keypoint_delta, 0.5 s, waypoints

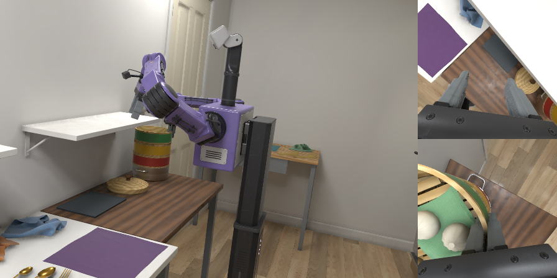R -175 408 2209, -6 99 16, 94 0 35, 9. L -271 208 1516, -30 95 4, -30 -13 94, 64. Base. Camera 1457, 2 18 98, 99 -11 0

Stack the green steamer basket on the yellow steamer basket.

R500504500488501495513501505 L500500500 B500500500
